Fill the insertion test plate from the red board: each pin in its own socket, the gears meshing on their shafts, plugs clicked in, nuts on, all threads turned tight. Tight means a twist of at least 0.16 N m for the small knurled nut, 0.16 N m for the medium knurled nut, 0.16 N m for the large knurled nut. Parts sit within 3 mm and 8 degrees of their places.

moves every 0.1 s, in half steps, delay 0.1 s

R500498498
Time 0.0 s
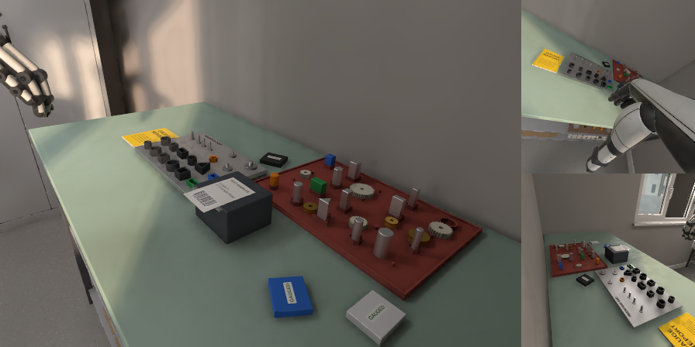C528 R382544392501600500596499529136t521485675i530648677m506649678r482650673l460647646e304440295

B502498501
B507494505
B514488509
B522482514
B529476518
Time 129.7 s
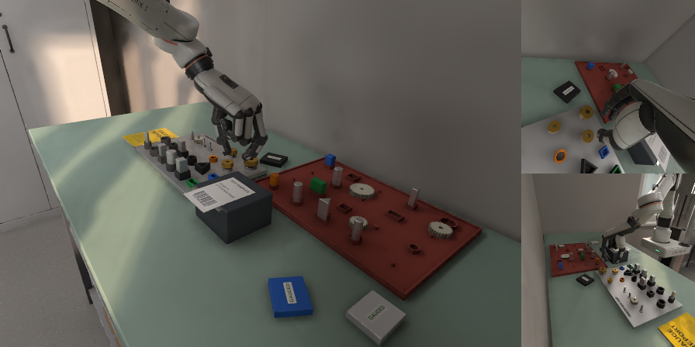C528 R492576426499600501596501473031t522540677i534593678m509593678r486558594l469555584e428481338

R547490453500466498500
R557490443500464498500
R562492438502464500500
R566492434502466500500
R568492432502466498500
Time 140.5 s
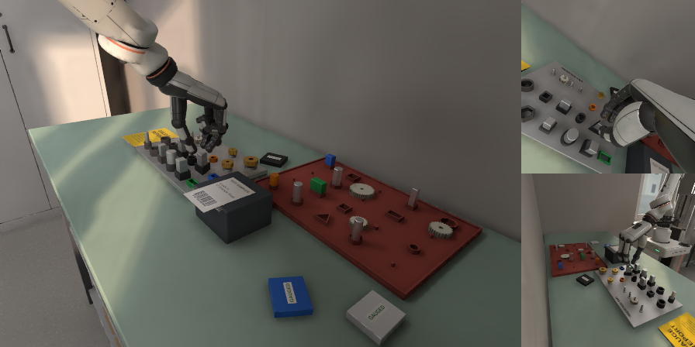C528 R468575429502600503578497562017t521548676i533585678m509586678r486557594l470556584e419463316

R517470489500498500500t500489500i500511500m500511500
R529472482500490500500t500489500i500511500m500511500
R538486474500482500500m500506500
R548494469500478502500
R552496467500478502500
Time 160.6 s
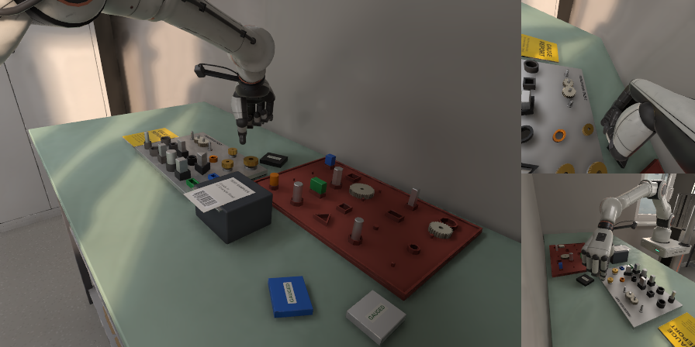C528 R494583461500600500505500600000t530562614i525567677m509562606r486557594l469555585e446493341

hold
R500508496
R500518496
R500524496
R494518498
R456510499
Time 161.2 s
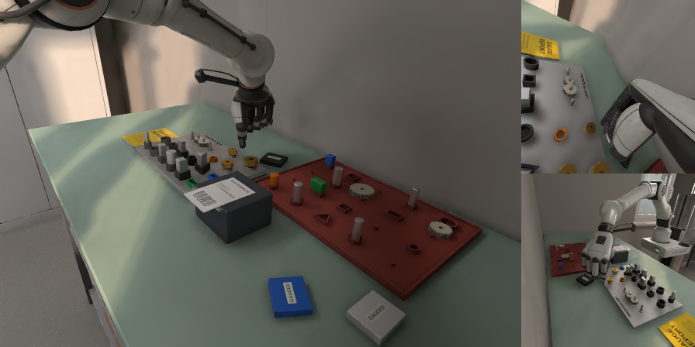C528 R494587460500600500505500600000t530562614i525567677m509562606r486557594l469555585e447494342

R424502499
R440496490
R491496477
R542498462
R565498460
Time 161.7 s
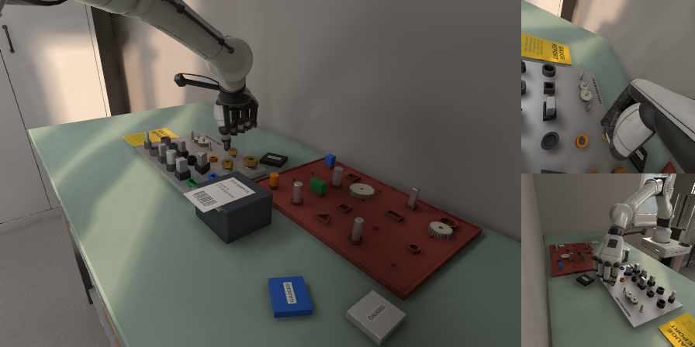C528 R485588458500600500505500600000t530562614i525568677m509562606r486557594l469555585e443488339

R557500491
R522502529
R464498538i500499500
R425498516
R442494493
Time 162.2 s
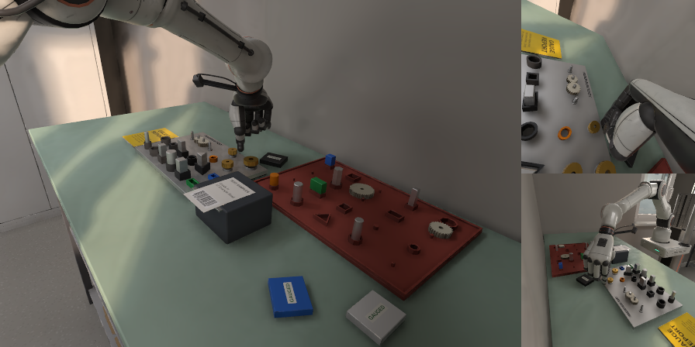C528 R488588461499600500505500600000t530562614i525567677m509562606r486557594l469555585e443491341

R493496478
R542498462i500501500
R565498460
R554500493i500497499
R522502531
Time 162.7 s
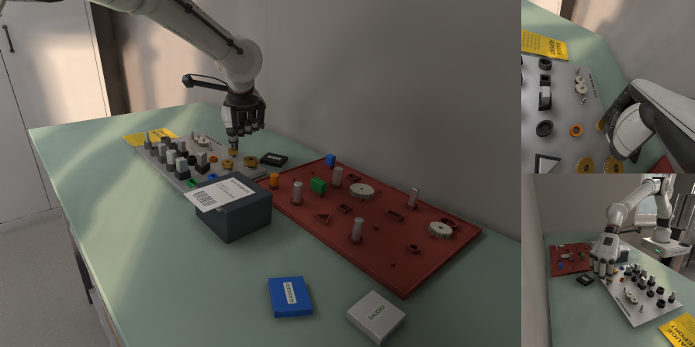C528 R490587455501600501505499600000t530562614i524576679m509562606r486557594l469555585e444488338

R464500538i500496499
R425498516i500497499
R442494493
R491496477
R542500462
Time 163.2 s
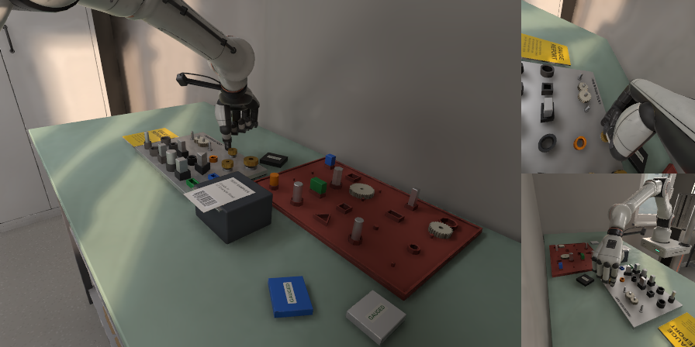C528 R483588460500600500505500600000t530562614i525566676m509562606r486557594l469555585e441489341

R567498460
R559500489i500498499
R522504529i501494498
R462498538
R425498516i500502501
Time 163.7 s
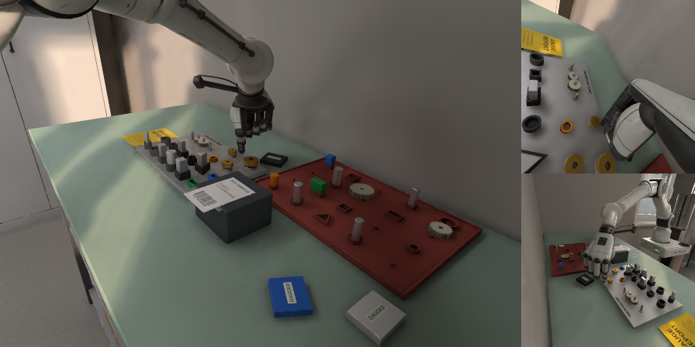C528 R493588459499600500505500600000t530562614i525565676m509562606r486557594l469555585e446493341

R444494493
R493498478
R542500462i499502501
R565498460
R557500491
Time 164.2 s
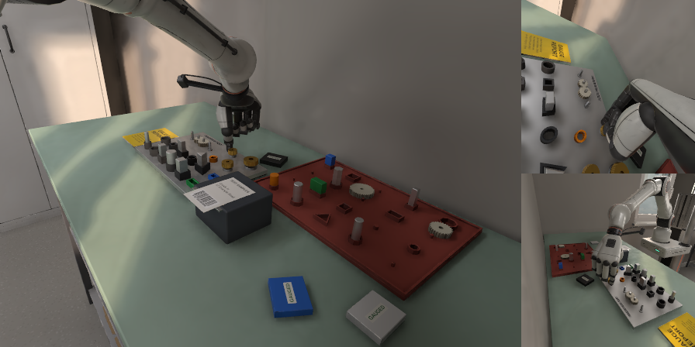C528 R486588457500600501505499600000t530562614i524573678m509562606r486557594l469555585e443488339

R522502531i501495499
R464498538i500498499
R425498516
R442494493
R493496478
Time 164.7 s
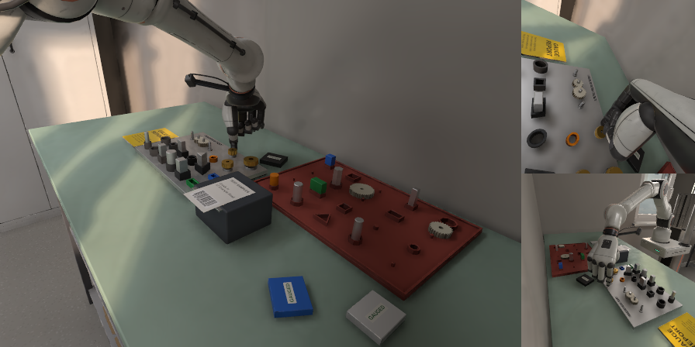C528 R484588461500600500505500600000t530562614i525565676m509562606r486557594l469555585e441489341

R542498462i500502501
R565498460
R559502489i500498500
R524504528
R462500538i500499500
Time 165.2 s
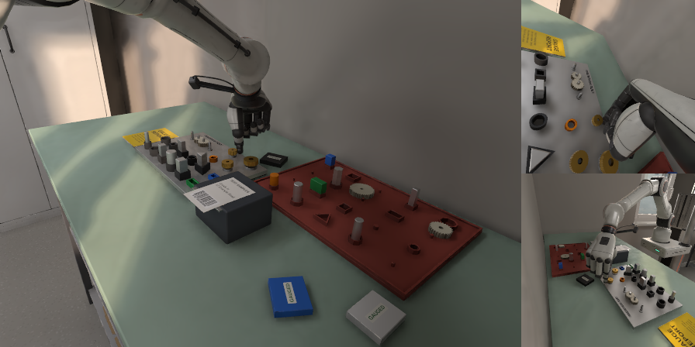C528 R494588457500600501505499600000t530562614i524568677m509562606r486557594l469555585e446493341

R425498516i500499500
R442494495i500499500
R495496480
R542500462
R565498458
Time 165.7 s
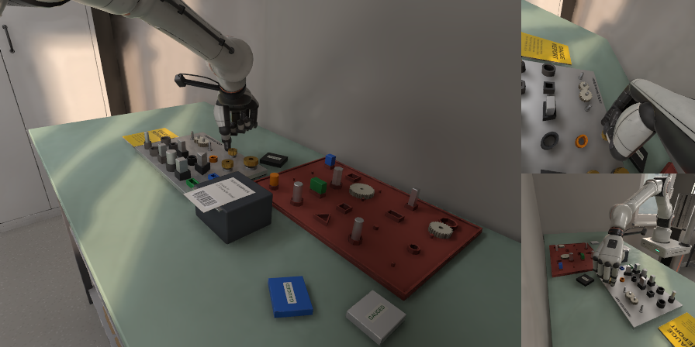C528 R485588458500600500505500600000t530562614i524569677m509562606r486557594l469555585e443488339

R555498491
R520502531i501494498
R462500538i500498499
R425498516
R444492493i500502501
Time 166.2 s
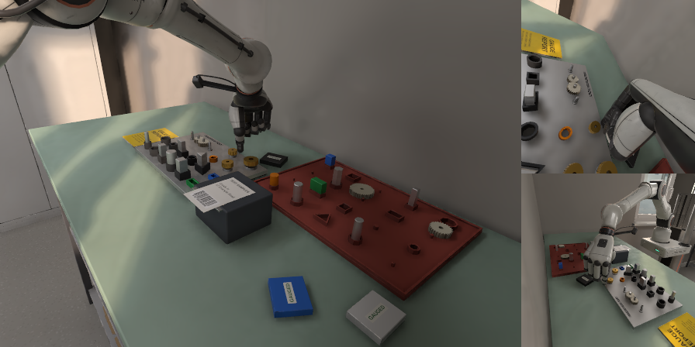C528 R488589461499600500505500600000t530562614i525565676m509562606r486557594l469555585e443491341

R493496480i500502501
R542500462
R565500458i499502501
R557500491
R520502531i501493498
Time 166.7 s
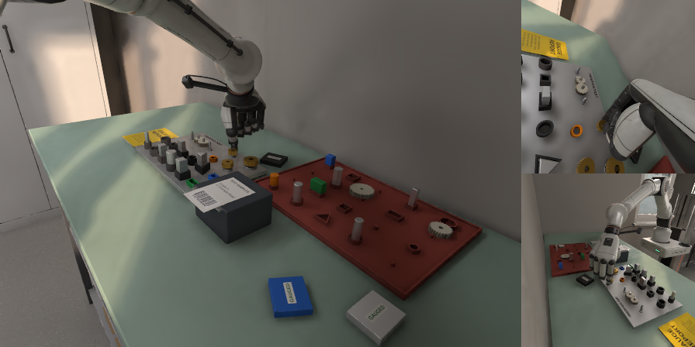C528 R492588455500600501505499600000t530562614i524571678m509562606r486557594l469555585e446490339

R464498540i500499500
R425498516i500501500
R444494493
R493496478
R542500462i500499500
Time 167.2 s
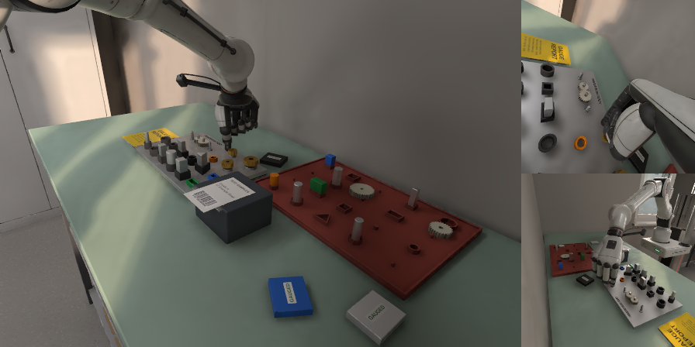C528 R483588460500600500505500600000t530562614i525567676m509562606r486557594l469555585e442490341

R565500460i500500501
R554498493
R520500531i501493498
R462500538i500499500
R425500516i500501500
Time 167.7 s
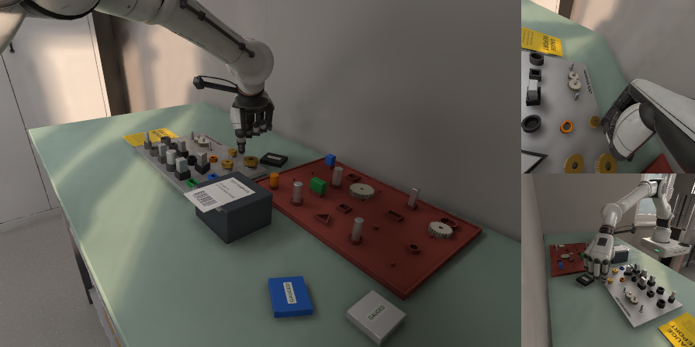C528 R493588460499600500505500600000t530562614i525567677m509562606r486557594l469555585e445493342

R442494493
R493496478
R542498462i500499500
R565498460i500500501
R557500491i500499500
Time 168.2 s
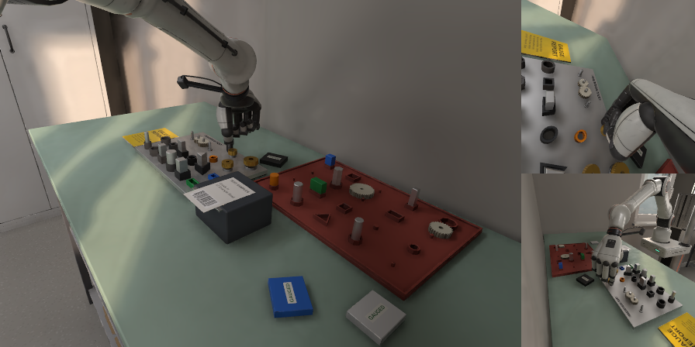C528 R488588457500600501505499600000t530562614i524576679m509562606r486557594l469555585e444488338

R520502531i501493498
R462500538i500498499
R425498516i500499500
R444496493
R485496483
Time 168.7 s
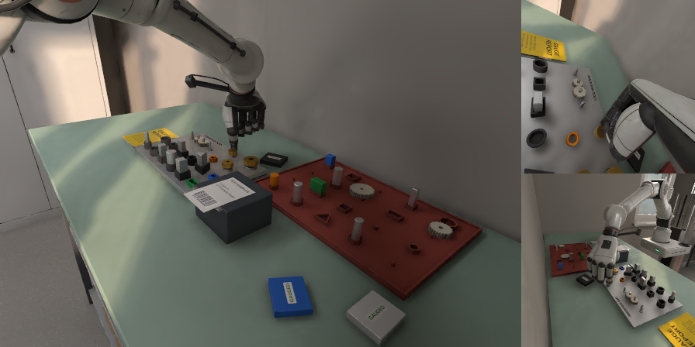C528 R486589461499600500505500600000t530562614i525566676m509562606r486557594l469555585e443491342

R507498484
hold
hold
hold
R533496476
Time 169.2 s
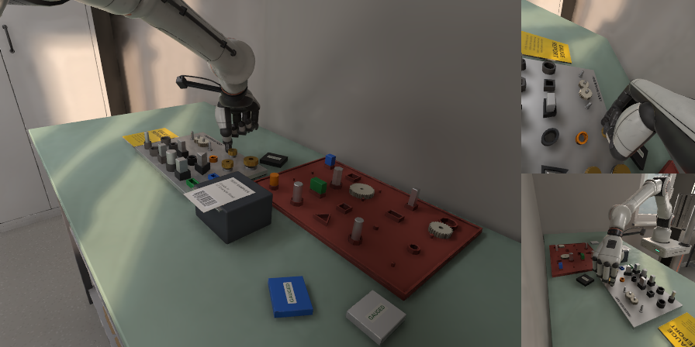C528 R484589459500600500505500600000t530562614i525568677m509562606r486557594l469555585e442489340

R564498462
R559500491i500497499
R522502531i501490497
R462498538i500497499
R425498514i500499500
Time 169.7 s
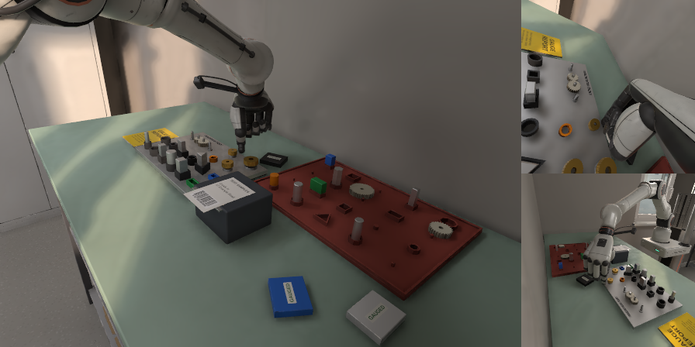C528 R491589461499600500505500600000t530562614i524571678m509562606r486557594l469555585e445494342

R442496493
R477500475i501493498
R536496462i500499500
R565498458
R557500491
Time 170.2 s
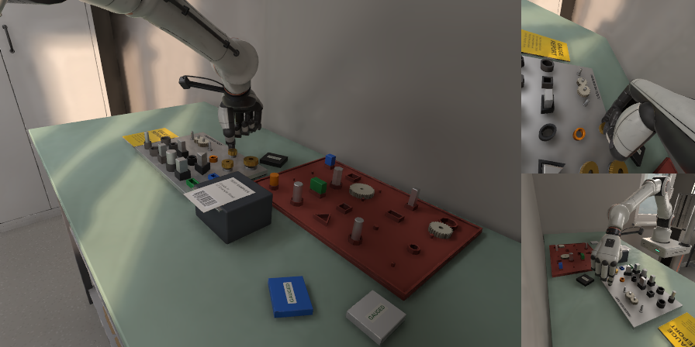C528 R490588456501600501505499600000t530562614i523576679m509562606r486557594l469555585e444489338

R520502531i501494498
R462500538i500498499
R425498516
R442494491i500500501
R477500475i502491498
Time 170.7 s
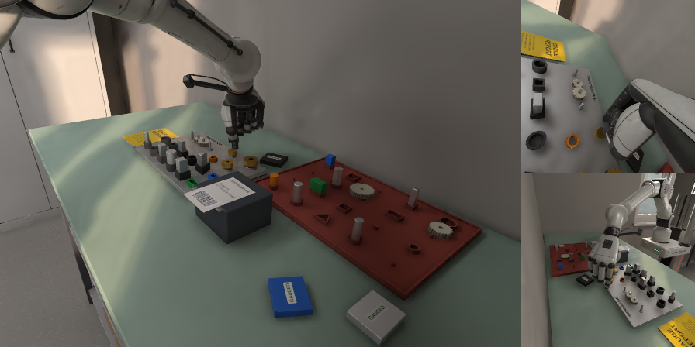C528 R486588461502600501506499600000t530562614i521586681m509562606r486557594l469555585e442490341

R521504457i503483496
R551504453i503478495
R547502487i504478495
R512502531i503482495
R462502536i502490496
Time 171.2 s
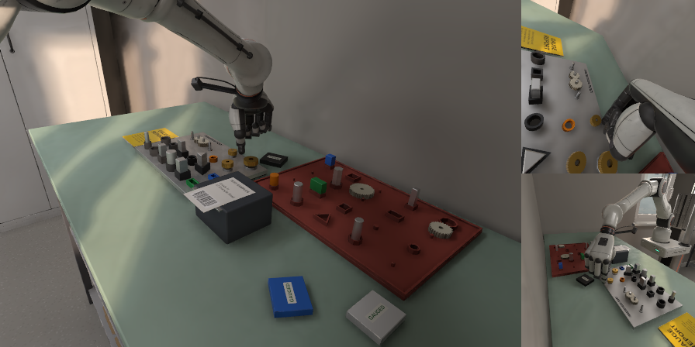C528 R493589457500600501505499600000t530562614i525568677m509562606r486557594l469555585e446490339

R427498514i500499500
R444496491
R491496477i499504502
R542498462i499503501
R565498458
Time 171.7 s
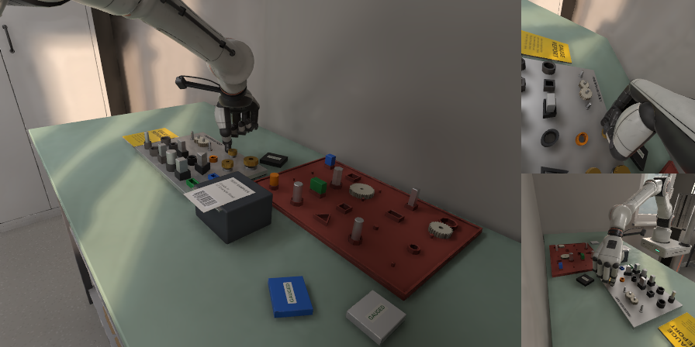C528 R486588458500600501505499600000t530562614i524572678m509562606r486557594l469555585e443489339

R559500489
R530504528
R506500534i500499500
R501498514i500501500
hold
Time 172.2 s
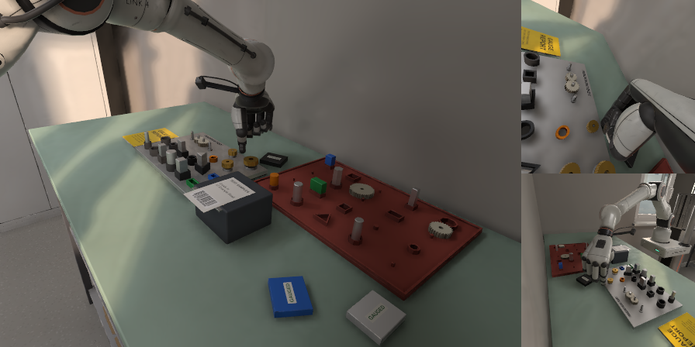C528 R494589460500600500505500600000t530562614i525567676m509562606r486557594l469555585e447495342

hold
Ri500499500
hold
R476496499i500501500
R434494502i500501500
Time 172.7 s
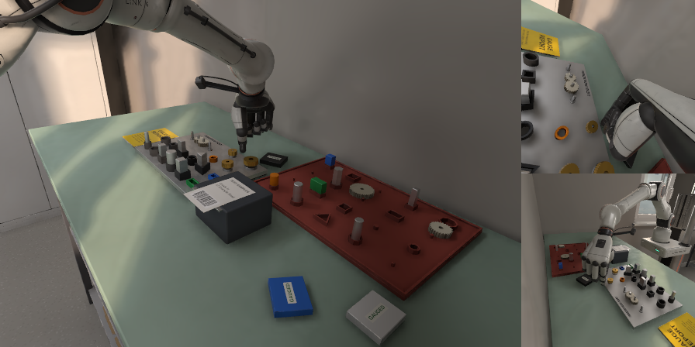C528 R494589460500600500505500600000t530562614i525567677m509562606r486557594l469555585e447495342

R426494498
R467494486
R520496471
R559498455i499502501
R564498472i499503501
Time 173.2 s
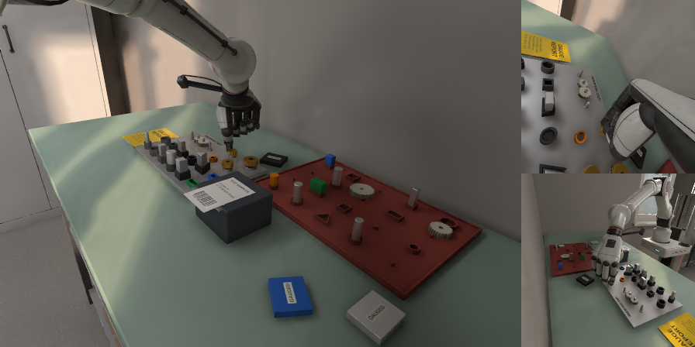C528 R486588458500600501505499600000t530562614i524570677m509562606r486557594l469555585e442489340

R545502511i501494498
R492500540i501496499
R436500528i500499500
R428496504
R467496486
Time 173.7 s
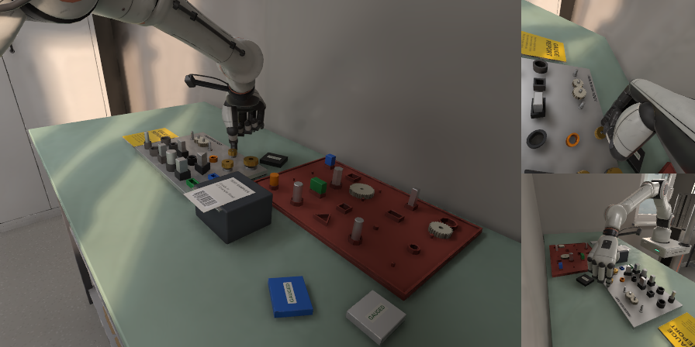C528 R484588461500600500505500600000t530562614i525567677m509562606r486557594l469555585e442490341

R520498471
R559500455
R562498474
R545500513i501493498
R492500540i501496499
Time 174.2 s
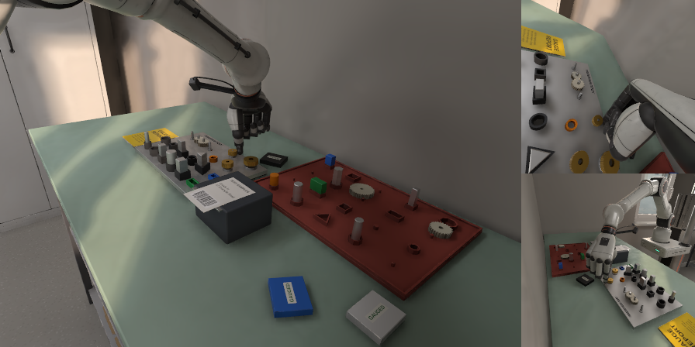C528 R494588457500600501505499600000t530562614i524567677m509562606r486557594l469555585e446492340

R436498528i500501500
R428496504i500501500
R467496486i500499500
R520498471i500499500
R559498455i500500501
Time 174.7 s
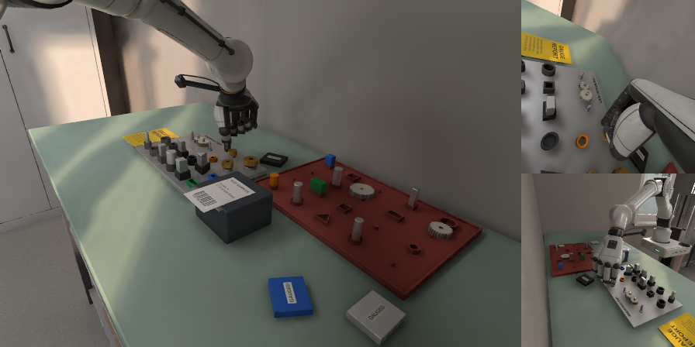C528 R485589458500600500505500600000t530562614i524568677m509562606r486557594l469555585e442489340

R562498474
R543502515i501491497
R490500539i501494498
R436498528i500499500
R430494504i499503501
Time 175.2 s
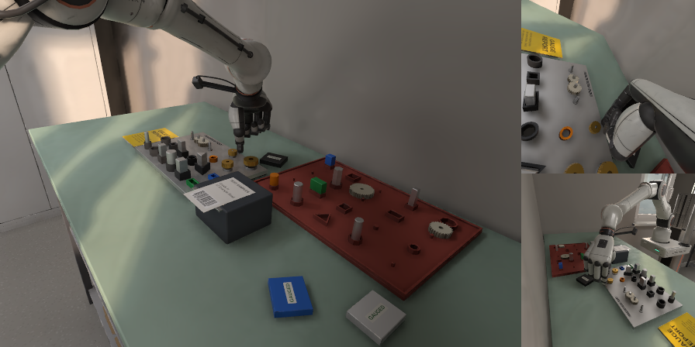C528 R489589461500600500505500600000t530562614i523575679m509562606r486557594l469555585e444493342

R457498483i500497499
R502502466i502488497
R539502450i503481496
R552502467i504477495
R533502514i504478494
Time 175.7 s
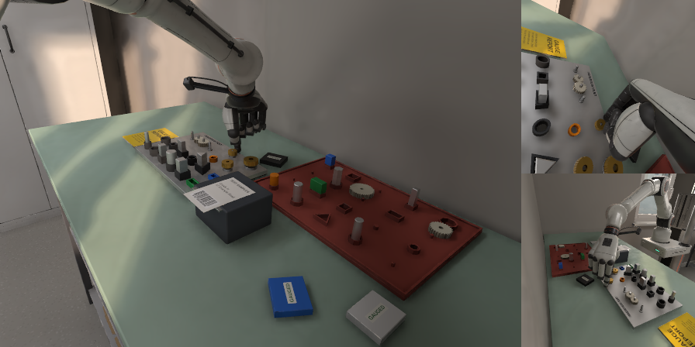C528 R492588455501600501506499600000t530562614i524573678m509562606r486557594l469555585e445489338

R490502541i501491497
R438500528498500500500i499500500
R432496502i499503501
R465496484
R520496469i500502501
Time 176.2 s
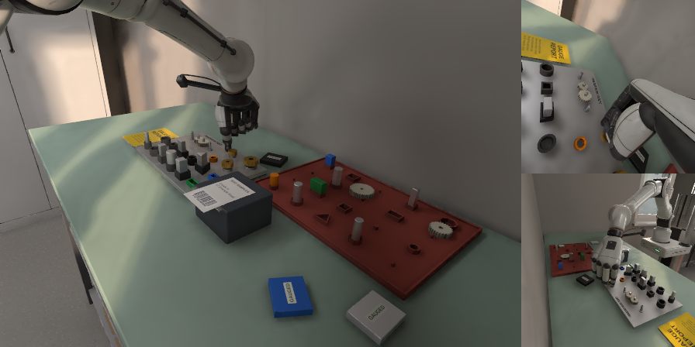C528 R483589461500600500505500600000t530562614i525566676m509562606r486557594l469555585e442491342

R559498455
R562498474
R541502514i501493498
R490500539i500496499
R436498528
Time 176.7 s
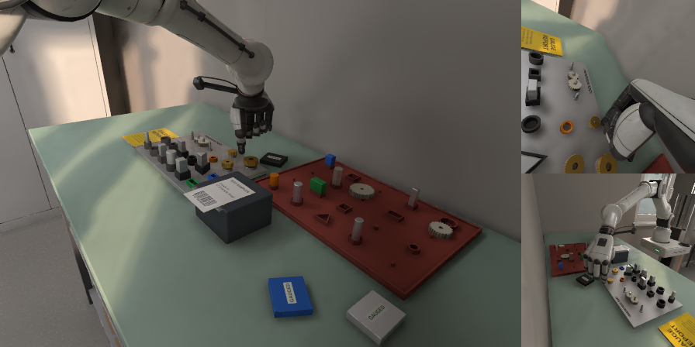C528 R493589459500600500506500600000t530562614i525567677m509562606r486557594l469555585e446492340

R430496504i499500500
R457498483i501495499
R500502466i502489497
R539502450i502485497
R550502467i503482496
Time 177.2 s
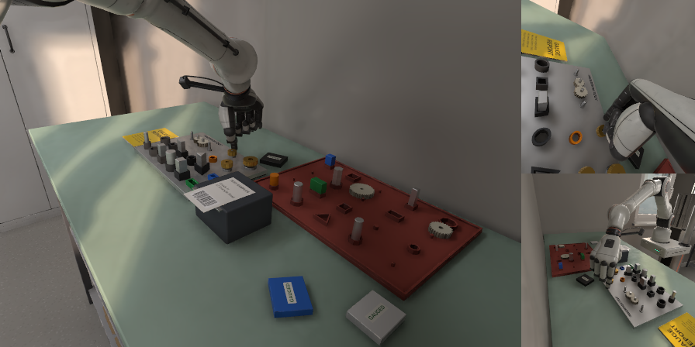C528 R490588457502600501506499600000t530562614i522583681m509562606r486557594l469555585e444488339

R531502514i503481495
R488502539i503485495
R438500526i502491497
R432496504i500497499
R461498488i501494498
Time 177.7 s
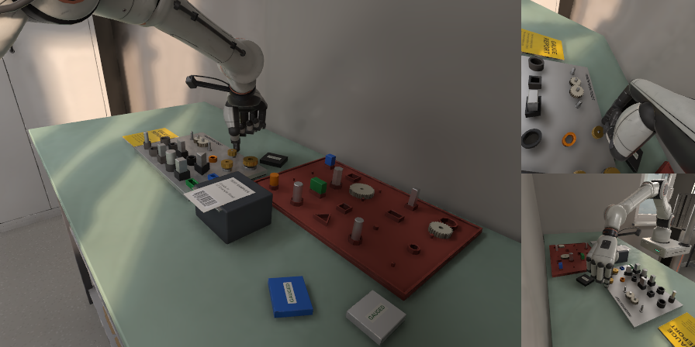C528 R488588461501600500506500600000t530562614i523576679m509562606r486557594l469555585e444493342

R508502472i501494498
R558496461i500502501
R560498476
R540502508
R486500533
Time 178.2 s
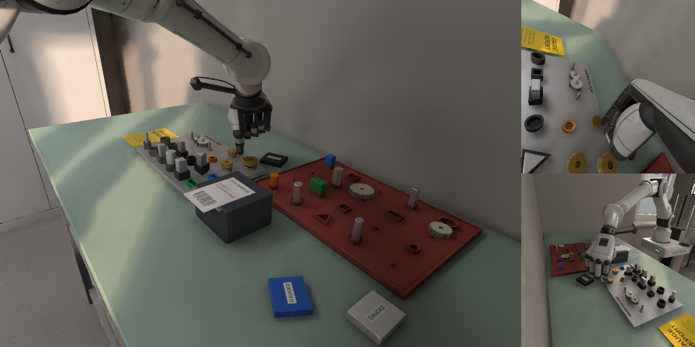C528 R493589457500600500506500600000t530562614i525567677m509562606r486557594l469555585e446491339

R435500522
R430496504
R465498488i501496499
R508502472i502485496
R543502454i503482495
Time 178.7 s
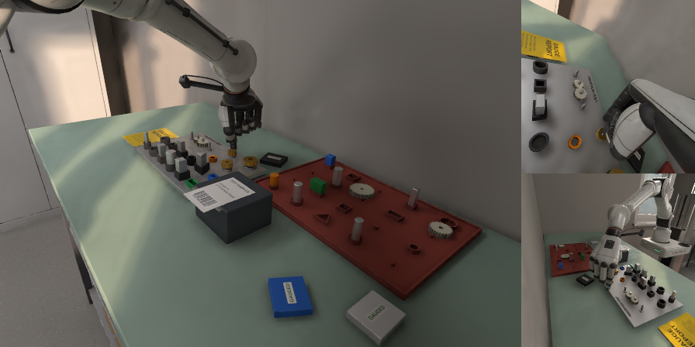C528 R487588461501600501506499600000t530562614i522583681m509562606r486557594l469555585e442490341

R550502467i503480494
R530502508i503481494
R508502531i503485495
R501500518
Ri499503501
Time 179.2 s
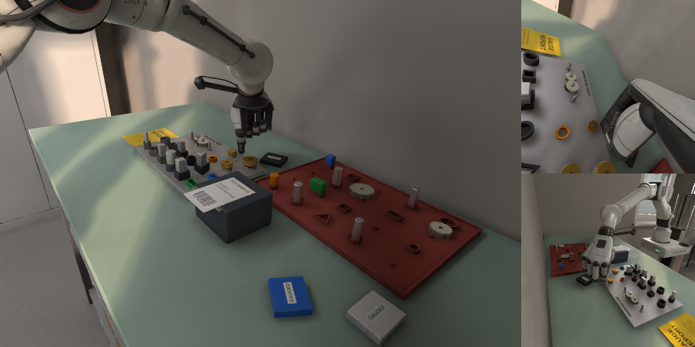C528 R494589461500600500505500600000t530562614i526561675m509562606r486557594l469555585e447495342

Ri499504501
R500496498i499503501
hold
hold
R500498500i500503501
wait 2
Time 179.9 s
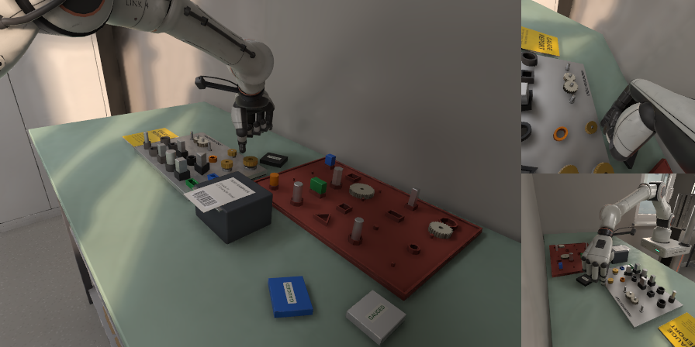C528 R494589461500600500506500600000t530562614i525565676m509562606r486557594l469555585e447496343

Ri499503501
hold
R500494496
R498480492
R499466486
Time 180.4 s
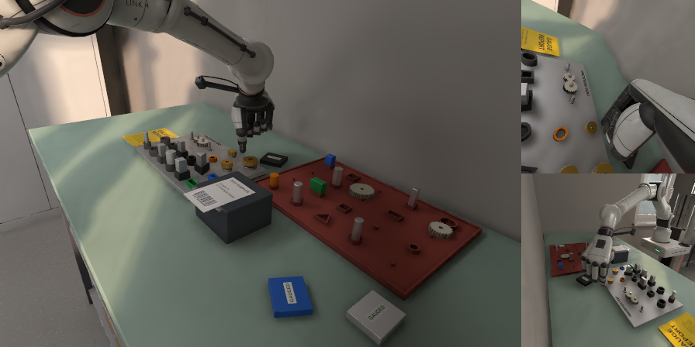C528 R494588460500600500506500600000t530562614i524568677m509562606r486557594l469555585e447495342

R496462466500492500500
R493470444500484500500
R492480429500482500500
R490490429500480502500
R491498443498484502500
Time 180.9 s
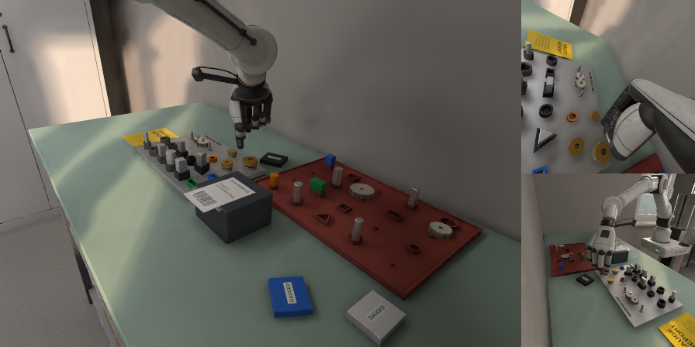C528 R492582449501600501495499600000t530562614i524568677m509562606r486557594l469555585e445485335

R496504460498490502500
R497504480
R499502490
hold
hold
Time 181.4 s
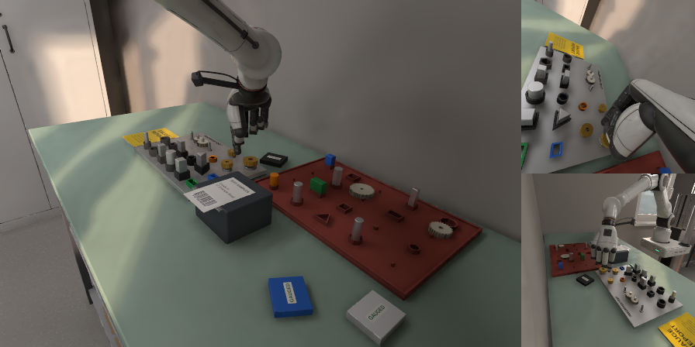C528 R491582442500600500488500599000t530562614i524568677m509562606r486557594l469555585e445481330

hold
hold
R500498496
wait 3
R498508496
R498518496
R498524498
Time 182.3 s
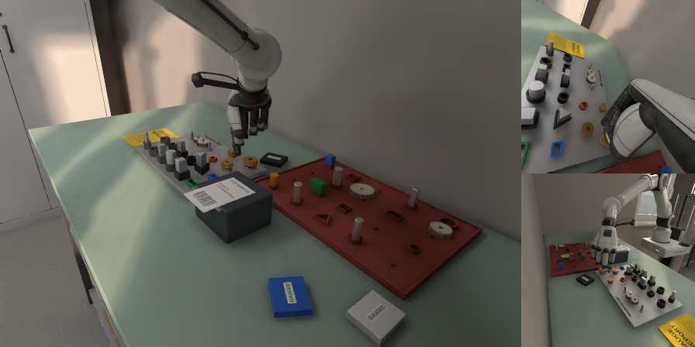C528 R491584441500600500488500599000t530562614i524568677m509562606r486557594l469555585e446481331

R492518498
R454510491
R421500485
R441496482
R493496478
